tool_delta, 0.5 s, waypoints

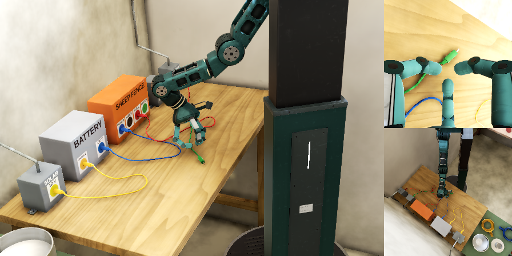R -45 937 1552, 28 81 -52, -61 -27 -75, 24, tips 0 -20 136, 18 10 137, -18 10 136. Base. Camera 983, -3 49 87, 100 6 0

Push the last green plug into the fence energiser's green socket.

R496500547499493501494t500503499i496498498m503498499 B500500500
